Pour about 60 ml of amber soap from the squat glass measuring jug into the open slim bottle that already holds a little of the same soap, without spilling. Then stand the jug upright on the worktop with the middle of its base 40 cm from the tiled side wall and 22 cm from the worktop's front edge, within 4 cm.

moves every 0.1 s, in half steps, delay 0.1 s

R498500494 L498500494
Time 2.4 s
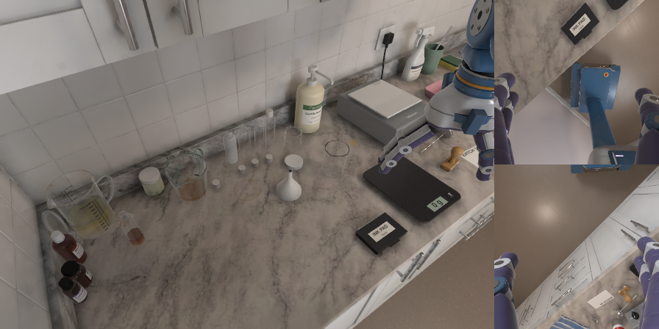C545 R683591311500600500402500522126t500425646i512574647m488574647e663539227 L573592336500600500598500478126t500575645i512426647m488426647e554539252

R498496494 L499496496
L499500503503502497500
L500508513506502492500
L499512523510504486500
L498516534515506482500
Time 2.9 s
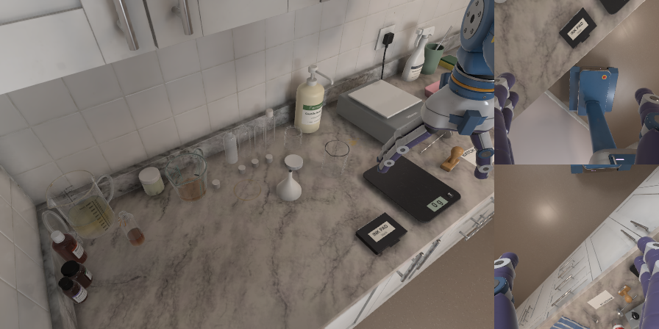C545 R683591311500600500402500522126t500425646i512574647m488574647e663539227 L573592338504600502597497477126t500575645i512426647m488426647e553539252

L498518545518506479500
L499518555524506475500
L495518563529504472500
L490518573534502470500
L482516580538498469500
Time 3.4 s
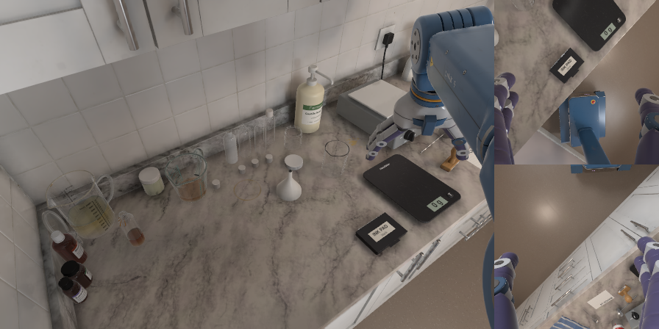C545 R683591311500600500402500522126t500425646i512574647m488574647e663539227 L573597354525594521594482470126t500575645i512426647m488426647e544540255

L473512586544494469500
L460508589547488470500
L443508590548480474500
L425508585548474478500
L406510579547466483500
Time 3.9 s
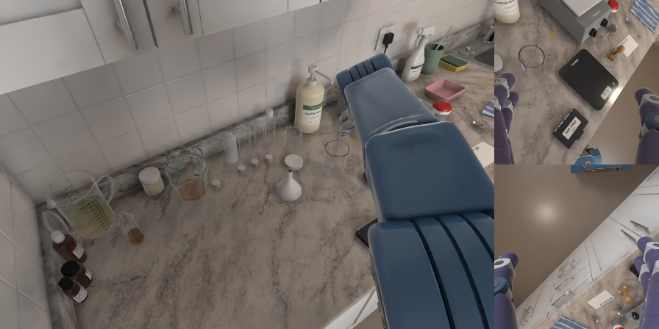C545 R682591311500600500402500522126t500425646i512574647m488574647e663539227 L563600378542570558591471469126t500575645i512426647m488426647e529545260

L381516568546458487500
L359522552542452493500
L345522534537446496500
L340534520528440501500
L343548501519436506500
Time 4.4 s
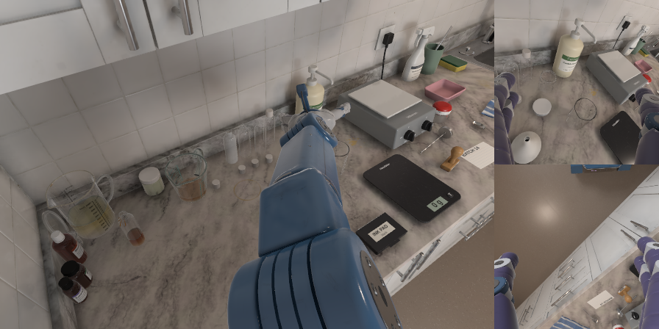C545 R682591311500600500402500522126t500425646i512574647m488574647e663539227 L530606395517539591596471494126t500575645i512426647m488426647e509554261

L346550481511436509500
L349554463508436510500
L354558446502438512500
L362560431496440514500
L375560421492444515500
